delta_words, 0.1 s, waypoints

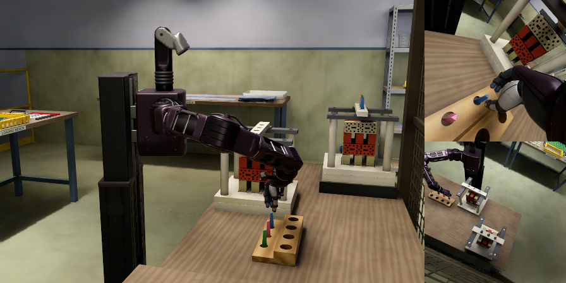R 191 495 1314, 0 100 0, -22 0 97, 26, tips 13 20 105, 20 58 106, 5 59 106, -8 34 56, -18 33 50. Base. Camera 586, 0 21 98, 100 0 0

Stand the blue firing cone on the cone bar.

R down 15 tipaway 0 open 1t500499499i500500500m500500500r500500500l501500499 B500499500
